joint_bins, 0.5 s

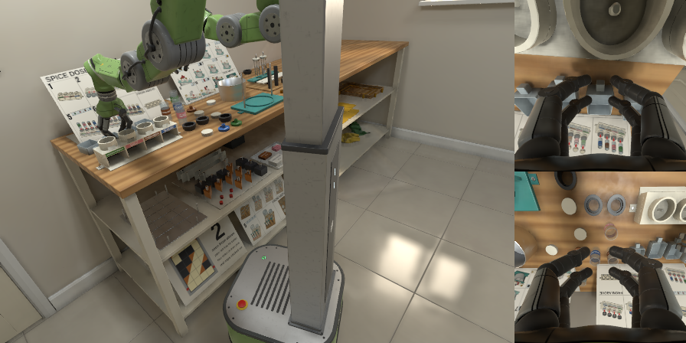R joints 11 -19 91 47 119 148 38, 503 -281 1082, 10 -4 -99, 33 94 0, 27, tips 18 -22 147, 18 21 147, -18 21 147, -18 -21 147. L joints -20 28 27 37 28 -95 -59, 642 -7 905, 20 -6 -98, 30 95 0, 26, tips 18 21 146, 18 -21 146, -18 -21 146, -18 21 146. Torso joints 810. Base. Camera -269 740 1333, 36 -77 -53, -93 -36 -9

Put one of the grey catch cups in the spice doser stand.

128 131 126 126 128 128 129 54 128 128 128 128 128 128 128 128 128 128 128 128 129 145 102 113 116 158 116 52 128 128 128 128 128 128 128 128 128 128 128 128 128 128 128 128
